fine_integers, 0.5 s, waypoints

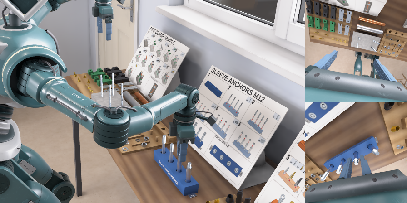R 457 -383 856, -1 0 -100, -27 -96 1, 24. L 402 253 1089, 0 0 -100, 0 -100 0, 110. Base. Camera -84 -1330 1547, 38 82 -42, 92 -40 4
45686,-38303,85566,31080,-4217,-97,2450,40170,25291,108858,31412,29,9,11000,0,0,0

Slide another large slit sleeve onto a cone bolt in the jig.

45969,-34100,90768,31127,-4211,-169,2450,40174,25314,108842,31411,27,12,11000,-14,-18,1
